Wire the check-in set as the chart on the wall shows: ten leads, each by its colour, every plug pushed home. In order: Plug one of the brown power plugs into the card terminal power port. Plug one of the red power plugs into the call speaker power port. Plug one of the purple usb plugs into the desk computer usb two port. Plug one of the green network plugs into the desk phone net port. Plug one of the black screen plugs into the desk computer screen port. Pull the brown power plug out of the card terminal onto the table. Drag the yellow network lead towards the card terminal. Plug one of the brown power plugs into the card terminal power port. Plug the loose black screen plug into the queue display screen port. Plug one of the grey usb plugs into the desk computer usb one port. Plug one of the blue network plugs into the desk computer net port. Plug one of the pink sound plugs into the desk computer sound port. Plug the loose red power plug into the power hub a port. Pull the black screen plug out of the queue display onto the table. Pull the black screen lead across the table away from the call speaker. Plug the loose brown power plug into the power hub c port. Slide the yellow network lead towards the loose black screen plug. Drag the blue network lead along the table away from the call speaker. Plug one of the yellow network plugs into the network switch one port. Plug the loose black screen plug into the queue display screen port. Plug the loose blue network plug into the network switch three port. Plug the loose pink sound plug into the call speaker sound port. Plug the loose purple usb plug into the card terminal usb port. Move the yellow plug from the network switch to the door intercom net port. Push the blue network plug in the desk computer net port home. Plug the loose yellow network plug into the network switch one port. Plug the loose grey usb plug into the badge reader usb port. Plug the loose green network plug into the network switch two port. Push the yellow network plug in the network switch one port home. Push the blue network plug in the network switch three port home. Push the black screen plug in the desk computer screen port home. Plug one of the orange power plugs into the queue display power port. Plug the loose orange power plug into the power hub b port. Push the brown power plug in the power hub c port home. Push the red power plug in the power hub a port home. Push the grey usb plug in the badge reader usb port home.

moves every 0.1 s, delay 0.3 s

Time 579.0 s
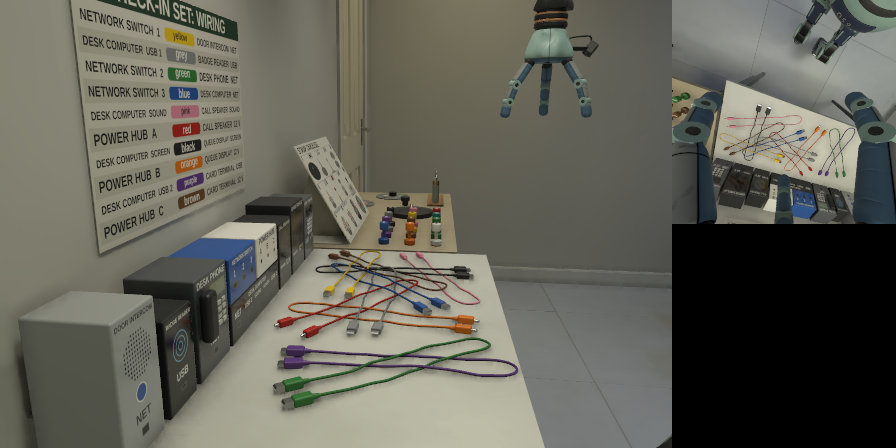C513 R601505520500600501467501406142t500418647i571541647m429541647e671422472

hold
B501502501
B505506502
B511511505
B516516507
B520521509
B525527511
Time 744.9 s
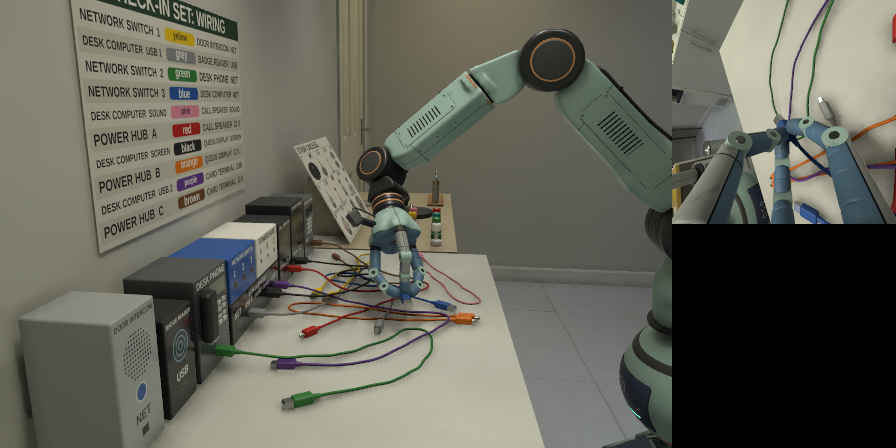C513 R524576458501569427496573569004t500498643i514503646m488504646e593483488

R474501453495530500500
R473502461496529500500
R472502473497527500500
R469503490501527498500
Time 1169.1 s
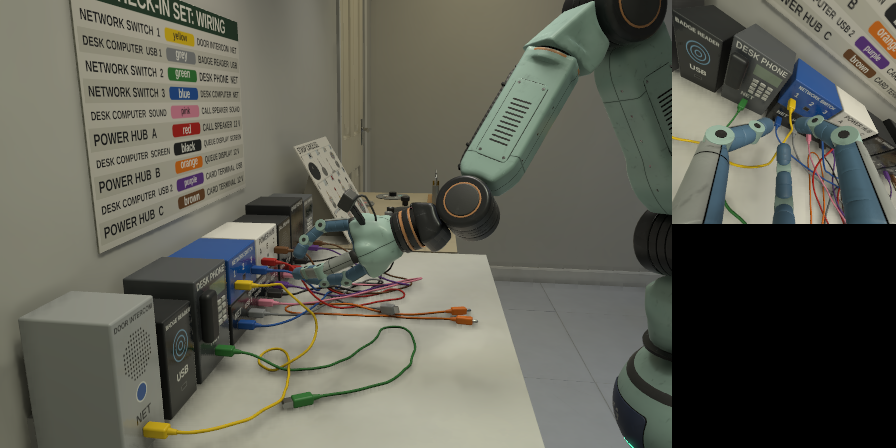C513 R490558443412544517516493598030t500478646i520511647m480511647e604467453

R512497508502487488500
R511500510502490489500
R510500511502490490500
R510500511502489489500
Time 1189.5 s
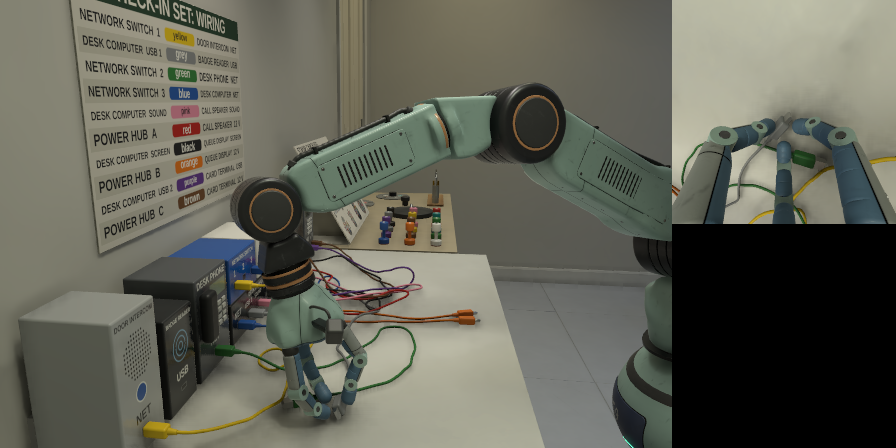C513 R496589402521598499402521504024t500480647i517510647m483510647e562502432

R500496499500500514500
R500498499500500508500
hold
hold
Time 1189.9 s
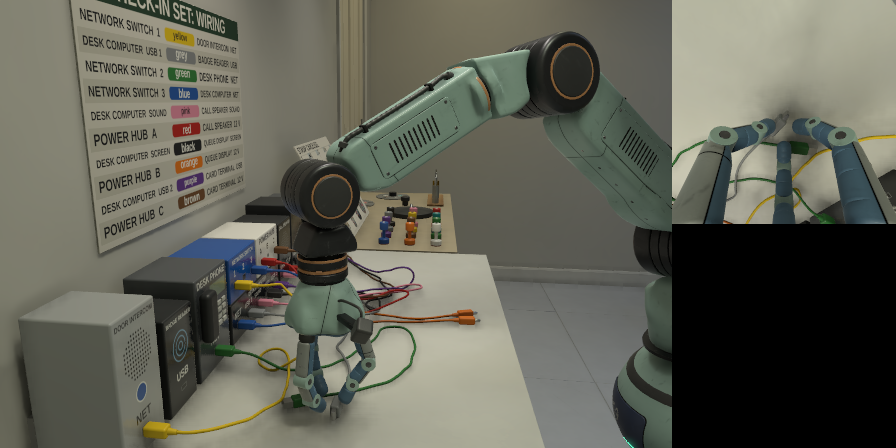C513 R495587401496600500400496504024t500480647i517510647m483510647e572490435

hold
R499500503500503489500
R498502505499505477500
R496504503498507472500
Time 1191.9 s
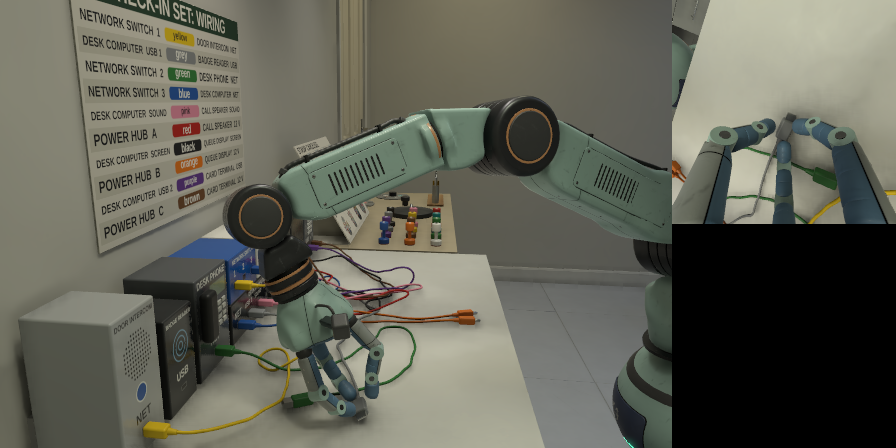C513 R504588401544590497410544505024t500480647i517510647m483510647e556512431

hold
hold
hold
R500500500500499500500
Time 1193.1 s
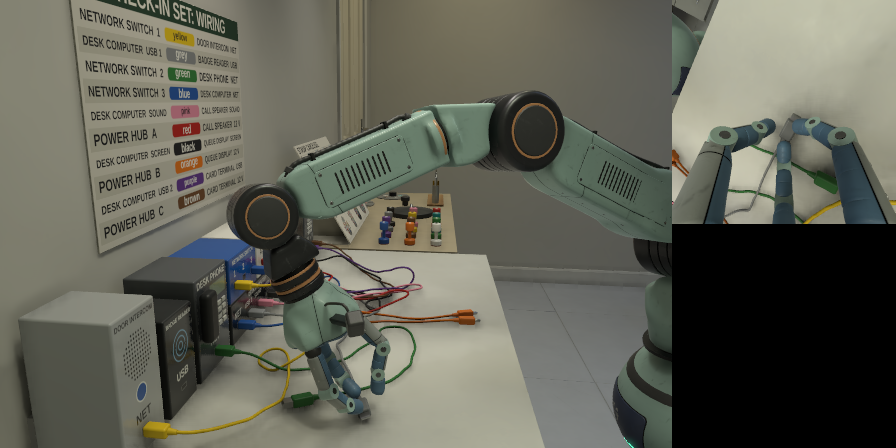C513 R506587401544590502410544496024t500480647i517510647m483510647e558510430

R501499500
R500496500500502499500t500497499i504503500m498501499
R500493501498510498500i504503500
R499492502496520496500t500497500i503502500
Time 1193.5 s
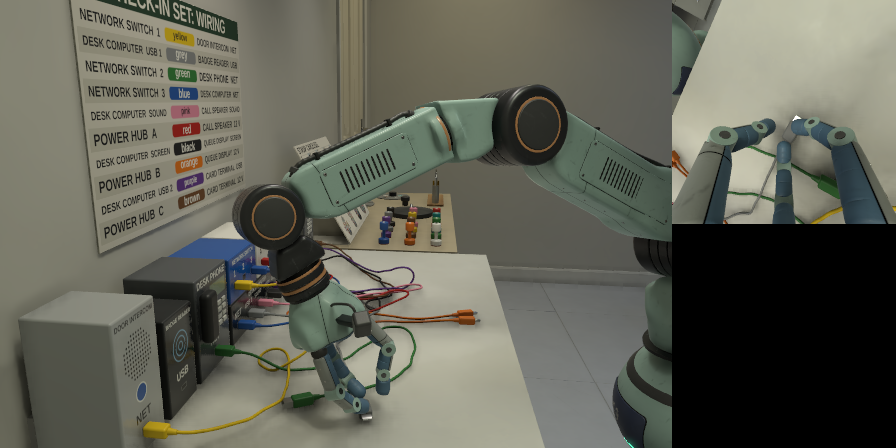C513 R507587401544590502410544496023t500480647i516509646m483510647e558509430

R499490504495530494500
R499490507493538492500
R499491509492541491500
R498491511492543491500
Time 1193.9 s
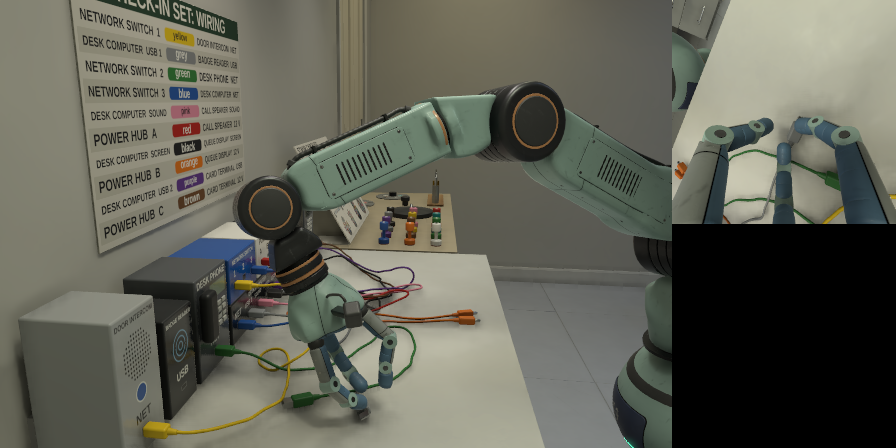C513 R507584401547588489413548513030t500477646i520512646m481511646e558507436

R499493513492543491500
R499496514492542491500
R499498515493538492500
R499500514494533493500
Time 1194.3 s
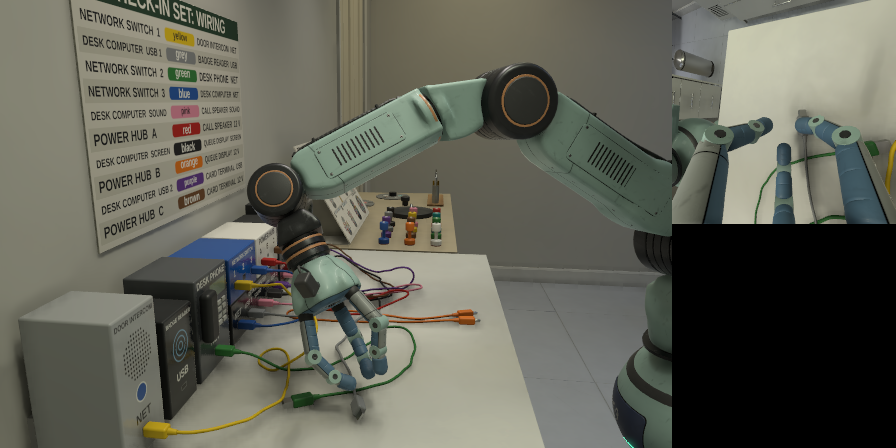C513 R506580404538578451442562554030t500477647i520512646m481511646e563497448

R499501512495527495500
R499501509497519496500
R500501505499510498500
hold
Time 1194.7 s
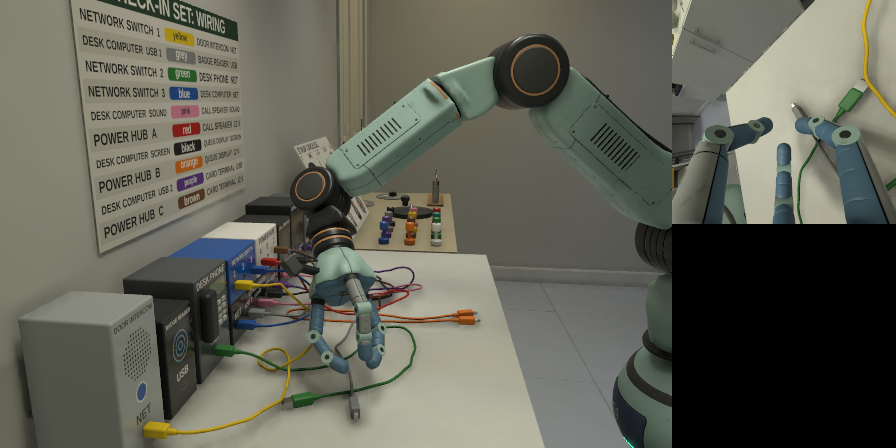C513 R505579410513569429485573567030t500477647i520512646m481511646e571488456

R500500500500500500500
hold
R499500499501500500500t500504500i497498500m502499500
R497501495508500501500t500504499i496497499m504498499
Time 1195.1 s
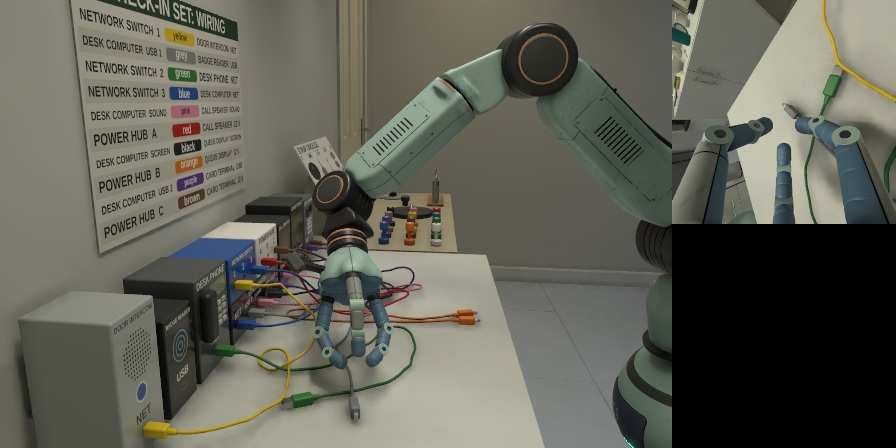C513 R505579411505567426496574567030t500477647i520512646m481511646e572487457

R494502492516499501500t500503500i497498500m502499500
R492502490523499501500t500504499i495497498m505497499
R491503489526500502500t500499500i500501500m499501500
R491505489529500503500t500499501i501501501m499500501
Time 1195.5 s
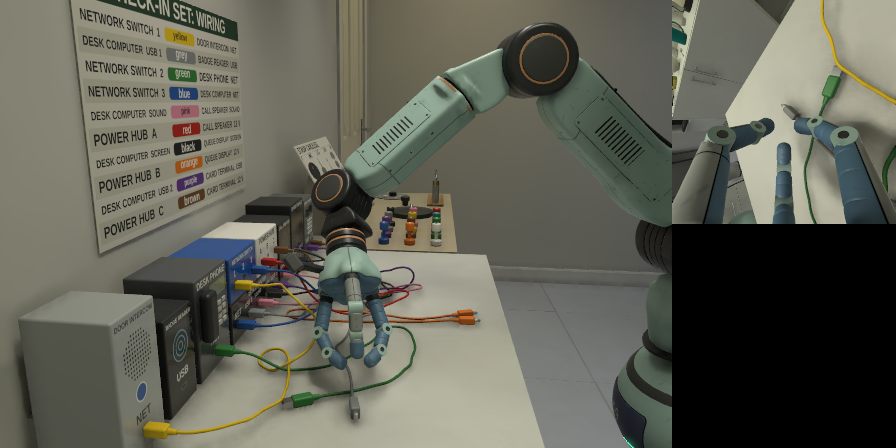C513 R504580410505573432495568573024t500480646i517510646m483510646e573486454

R492506490530499503500t500499501i502501501
R494507492530499503500
R496508494529500503500
R497507495525500502500
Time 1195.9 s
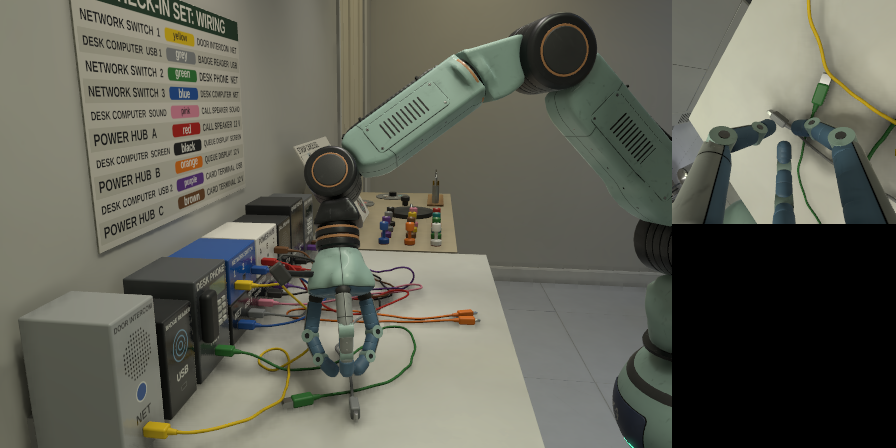C513 R500582407503594465493535593023t500480647i516510646m483510646e574486445

R499507497520500502500
R501508499514500501500
R502508499508500501500
R503505500
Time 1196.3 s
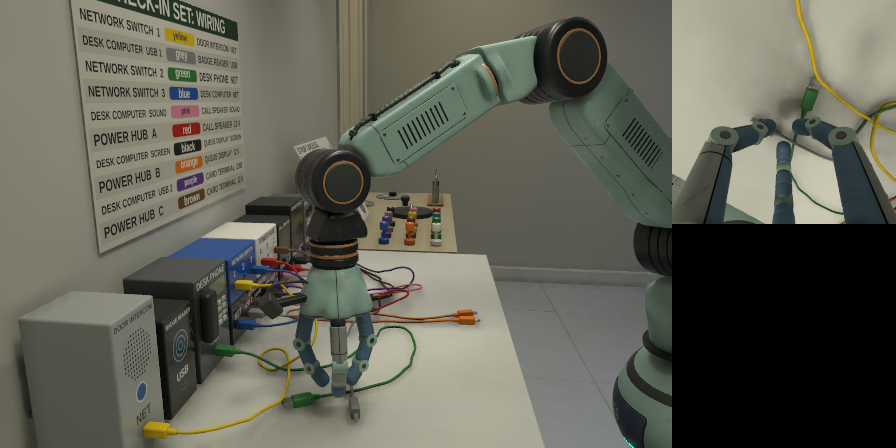C513 R498585405500600503492497600023t500481647i517510646m483509647e572490435

R505502500
R506500501
R506499501
R506498500
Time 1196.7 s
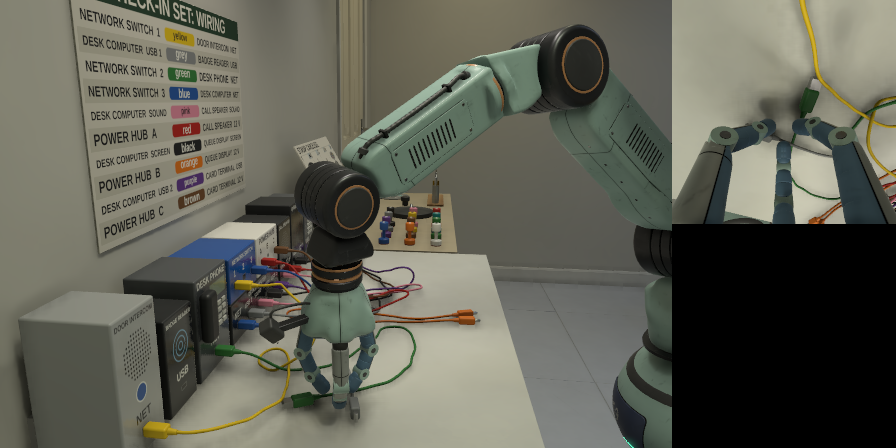C513 R499588405499599514493486599023t500481647i517510646m483509647e571491432

R506499500
R506499501
R506499501
R506499501498500499500
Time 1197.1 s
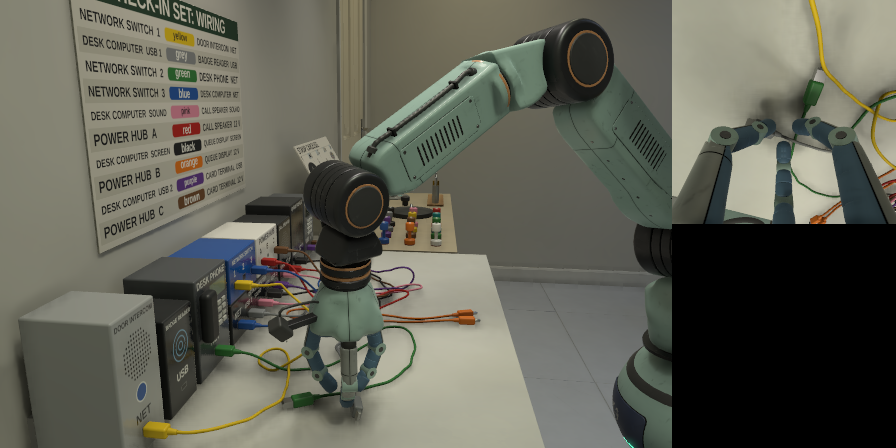C513 R502587405498599513493486599023t500481647i517510646m483509647e573489433

R505500501496500499500
R505502501491500499500
R506503501486500498500
R505503501482500498500t500499500
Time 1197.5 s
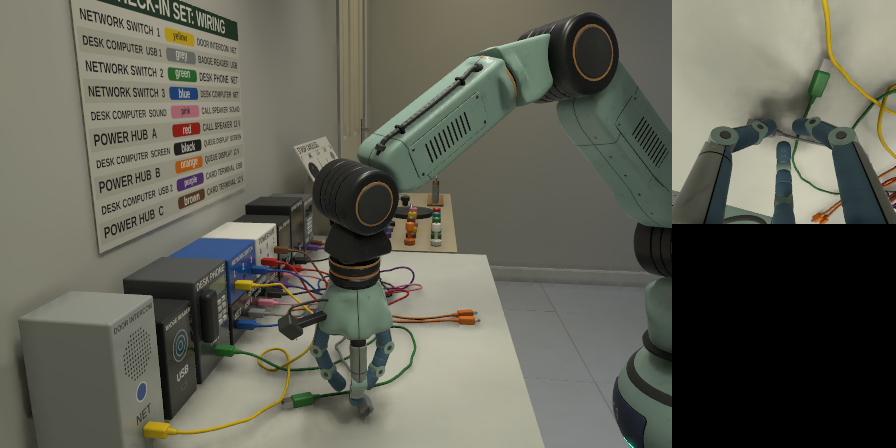C513 R504587406499599511493489599023t500481647i517510646m483509647e575487435

R504504501480500498500
R502504500478500498500
R500504499478500499500
R499502500486501500500
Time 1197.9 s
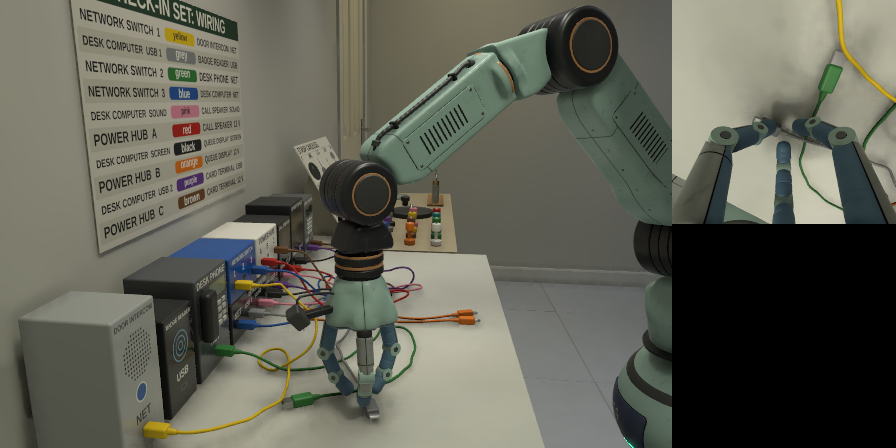C513 R506588405501599490492510599023t500481647i517510646m483509647e576484441

hold
hold
hold
R501500500500498499500
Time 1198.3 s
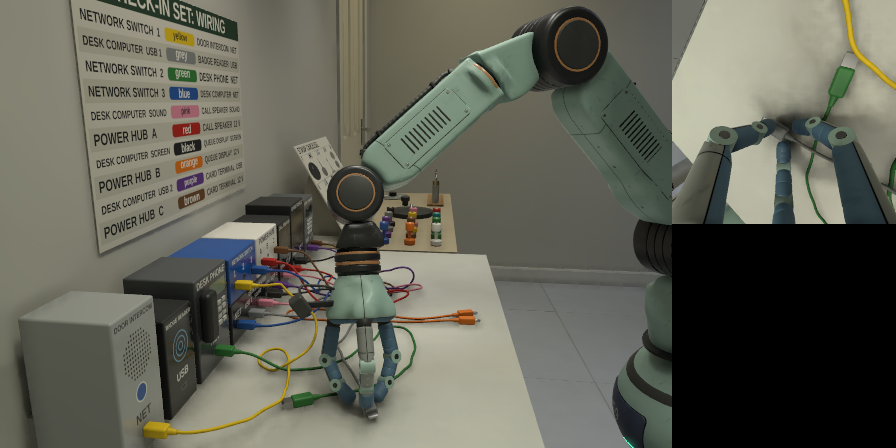C513 R507590405502594466493534594024t500480647i517510646m483509647e576484446

R502500500500496499500
R502500500500496500500
R502501500500496500500
R503501500500495500500
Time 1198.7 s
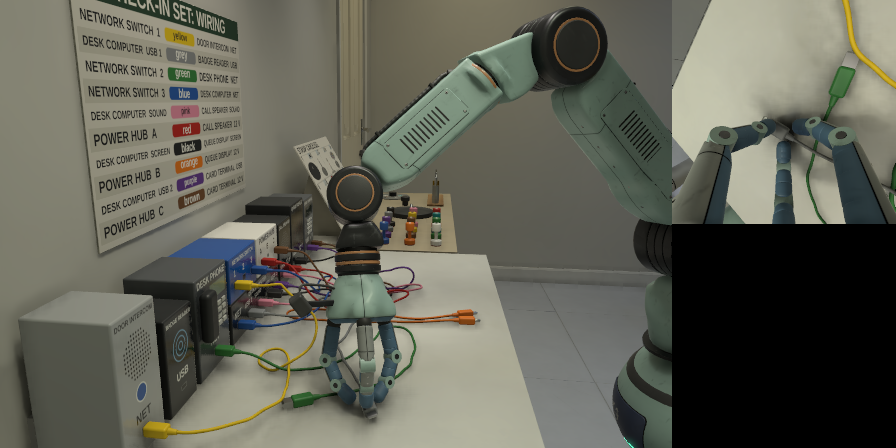C513 R507589405504594466491534594024t500480647i517510646m483509647e576484445

R503500500500496500500
R502500500500498500500
R500500500500499500500
hold
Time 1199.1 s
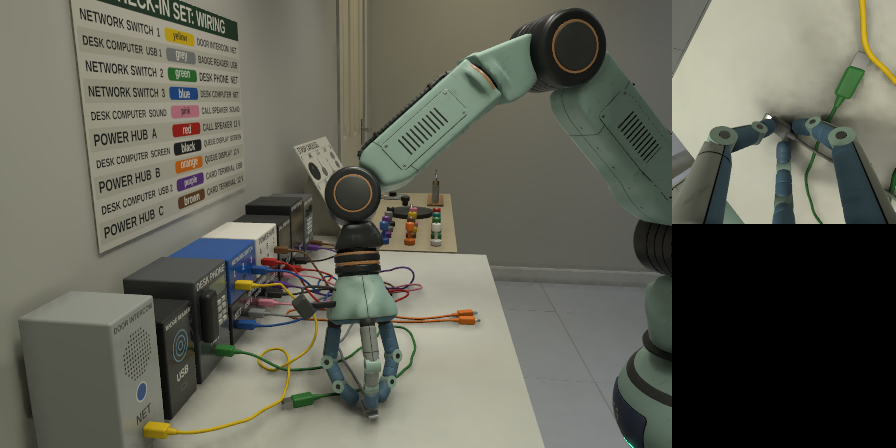C513 R508590405506594466485534593024t500480647i517510646m483509647e576484445

R500500500
hold
hold
R500501499498501500500
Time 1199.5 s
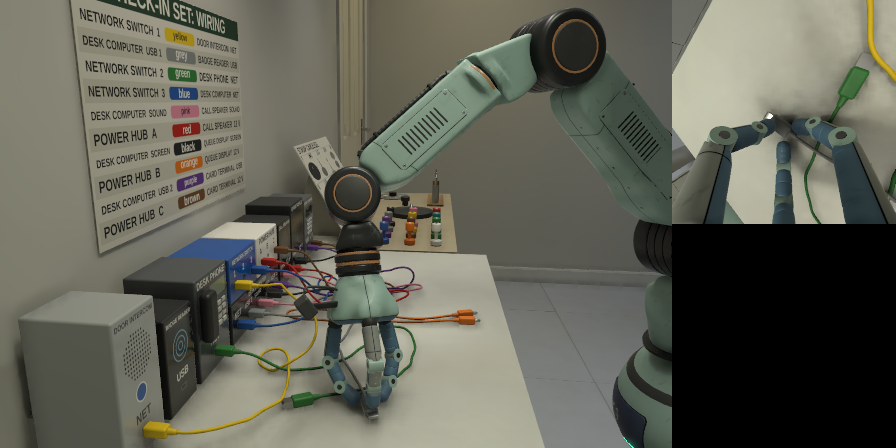C513 R508590405506594466484534593024t500480647i517510646m483509647e575484445

R500502499496501499500
R500503500496500499500
R500503500496500500500
R500503500497500500500
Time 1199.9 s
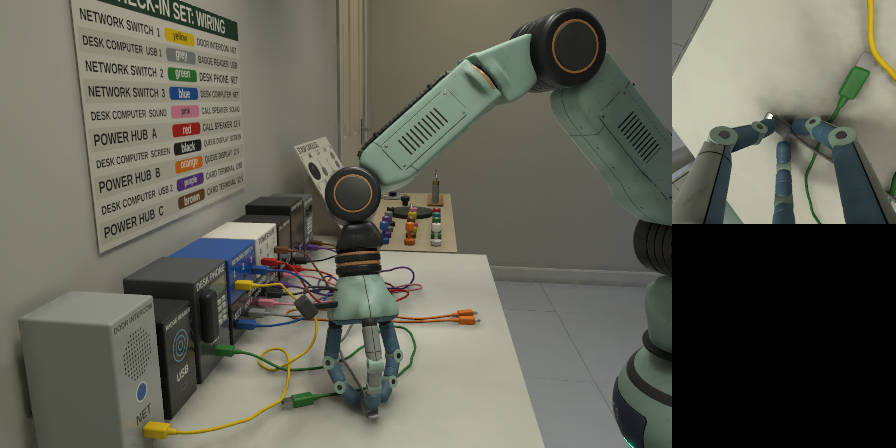C513 R508590404506593464485536592024t500480647i517510646m483509647e575485446

R500502500m500501500
Ri500501501
Rm500502501
Rt500505500i497499501m504500501
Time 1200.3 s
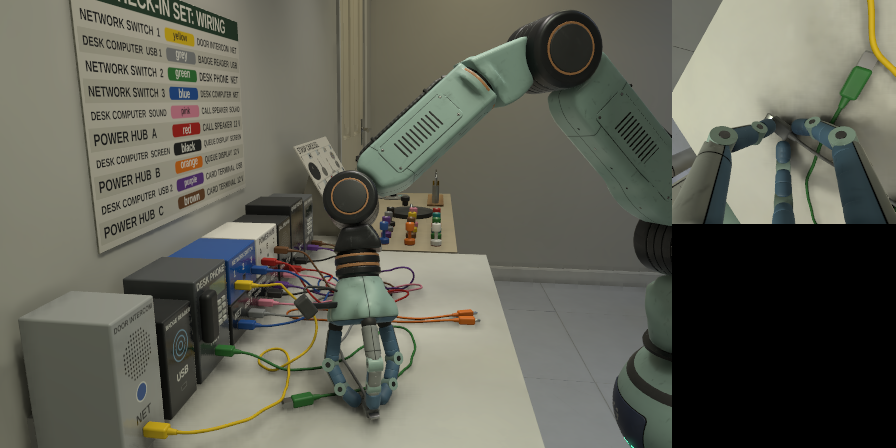C513 R508590404506591460485541590022t500480647i517509646m483508646e575485447

Rm504499501
R500503499t500505500i496498500m505499500
Rt500506500i500501500m500501500
hold
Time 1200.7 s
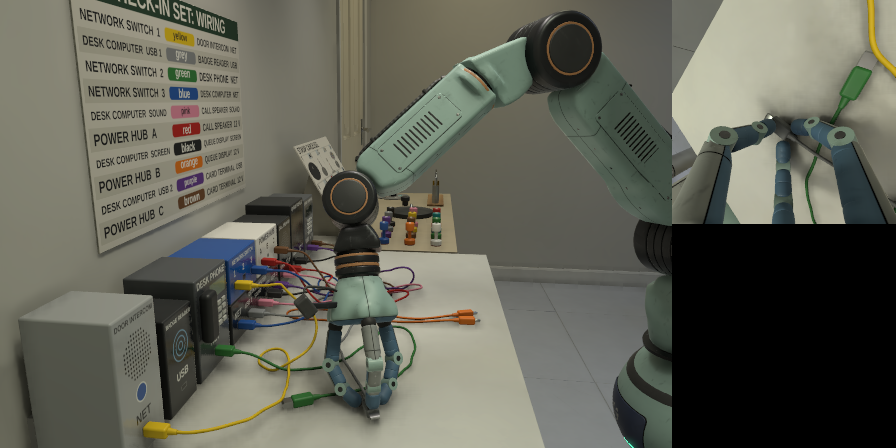C513 R508590404506591460485541590018t500483647i515508647m485508647e575485447

Rt500507499
Rt500508499
Rt500508499
Rt500509498
Rt500507497i497498499m504498499
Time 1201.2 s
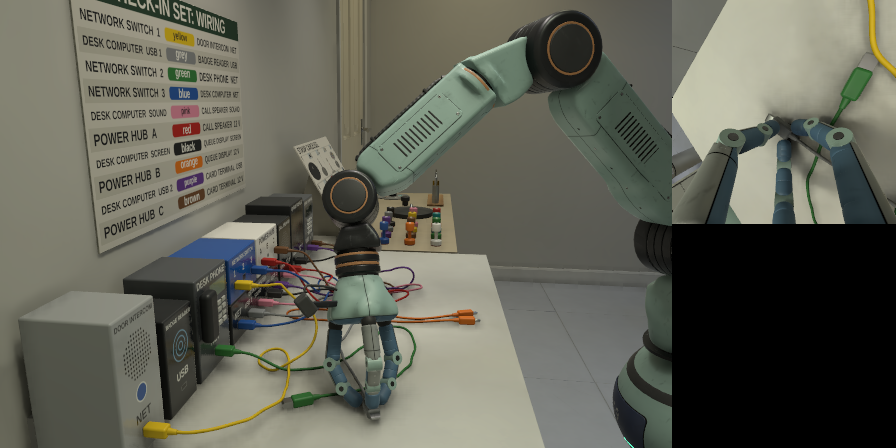C513 R508590404506591459485542590018t500486648i516509647m485509647e575485447

Rt500511494i490494495m510494495
Rt500516491i485491491m516491491
Rt500518490i483490490m517490489
Rt500515492m517491490
Rm516492491
Rt500506497i486494493m513497494
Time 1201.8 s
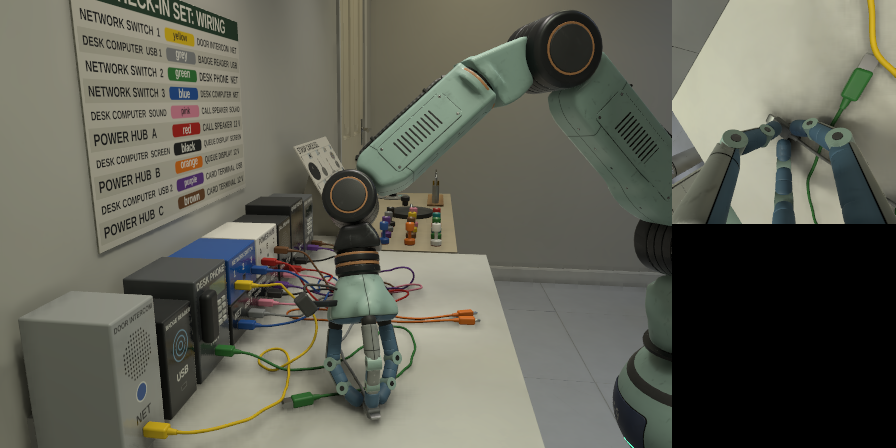C513 R508590404506591459485542590012t500491646i514508646m486507646e575485447

Rt500506497i486494492m514497493
hold
hold
hold
Rt500504499i489496495m511498495
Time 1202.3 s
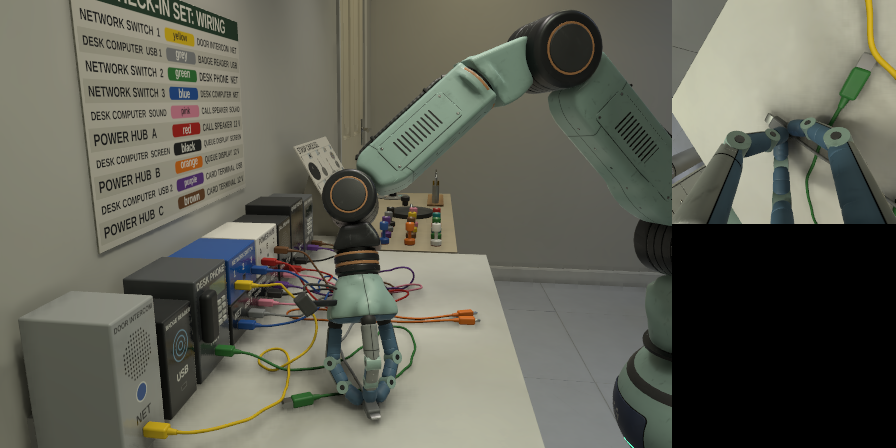C513 R508589404506591459485541590004t500497643i513504645m487503645e575485447

Rt500500501i495500499m506501499
R501504500503499500500t500498501m504501499
R501500500506498500500t500492502i499502500m501503500
R501499500509497501500t500486503i502505501m497506501
R501499500510498502500t500486503i504505502m496506502
R500499500508500502500t500491501i504505501m496507502
R499499500506500501500m497503501
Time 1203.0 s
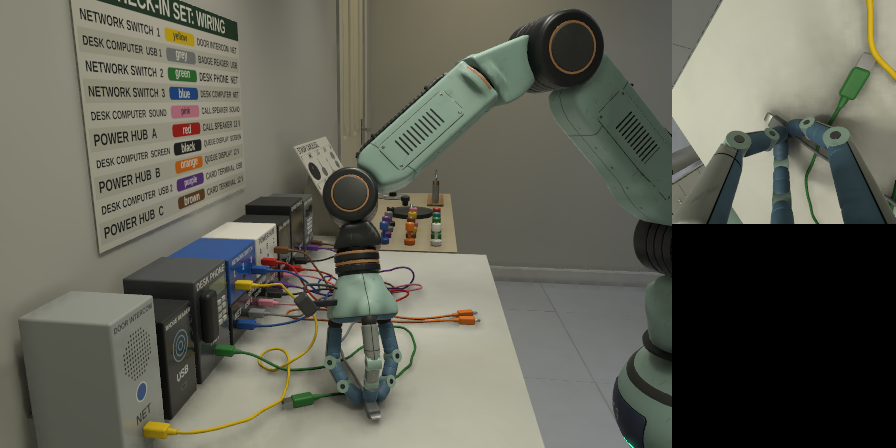C513 R508589405507593465483536592008t500492645i514505645m487503645e576484445

R500500499504500501500i501501500m499501500
hold
R500500500501500500500i499500500
hold
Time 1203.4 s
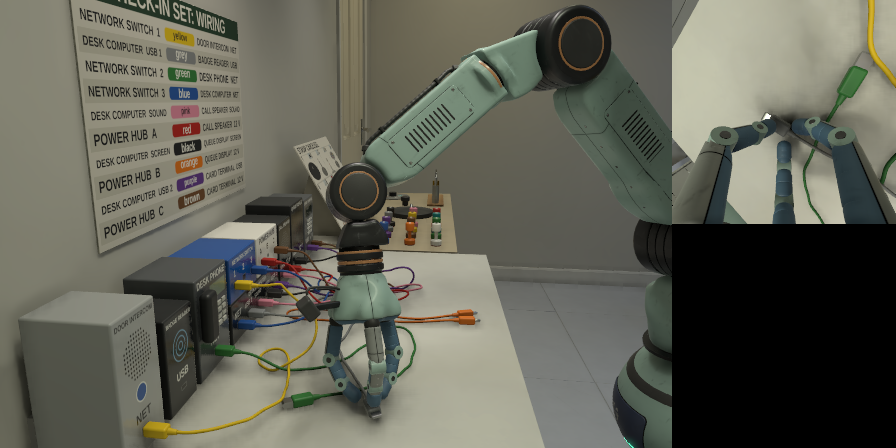C513 R508589405505597475481525595024t500481646i517510646m483510647e576484443

R500501499
hold
R500501498
R500500498
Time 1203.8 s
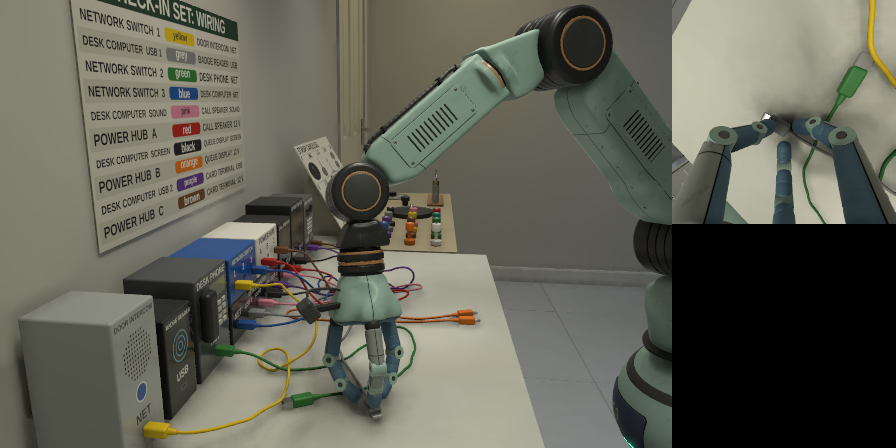C513 R508589405505597476481524595023t500481646i517510646m483510646e576484443

hold
hold
hold
hold
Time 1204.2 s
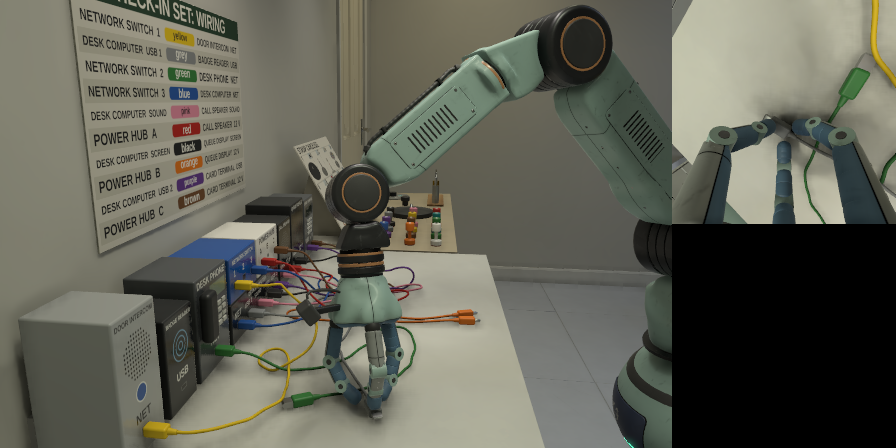C513 R509589404505597476482524595023t500481646i517510646m483510646e576484443

R501501499500499500500
R502501497500498500500
R502501496
R501501497
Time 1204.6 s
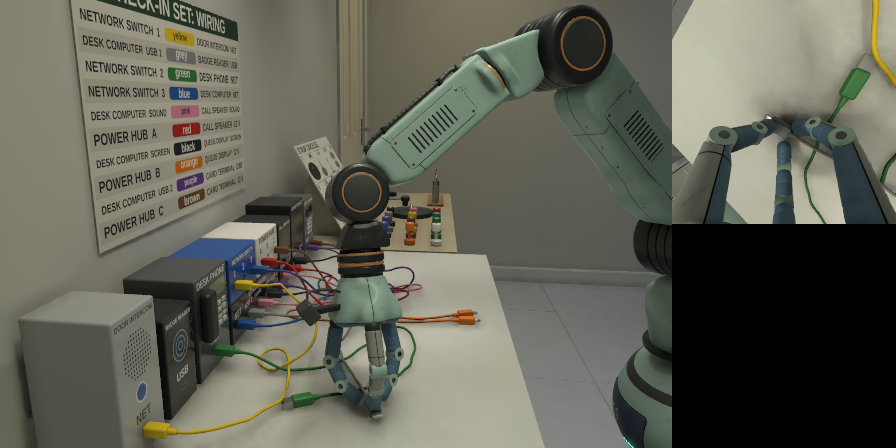C513 R509589404505597476481524595023t500481646i517510646m483510646e576484443

R500501498
R500501498498500500500
R500501500492500498500
R500500502486500497500t500504500i496497500m504498500
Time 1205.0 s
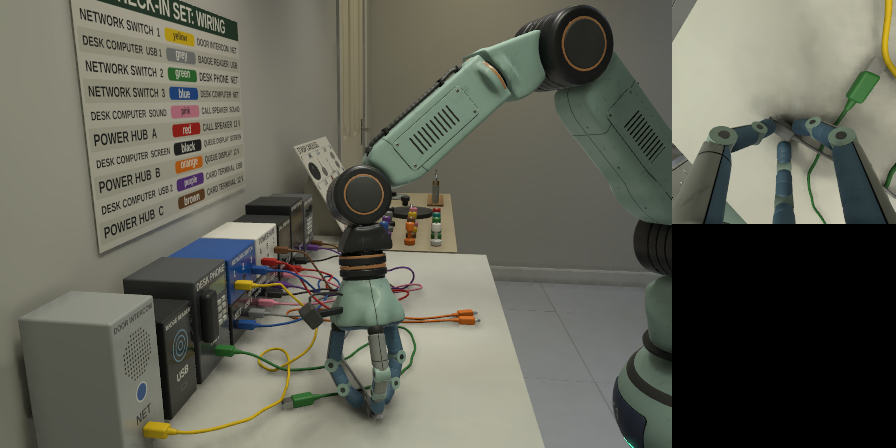C513 R509590403505597476480524595023t500481646i517510646m483510646e576484442

R499500503483500496500
R499500503482500496500t500504500i496497500m504497500
R499501503481500496500t500504500i500501499m500500499
R499501503481501496500t500504500i501501499
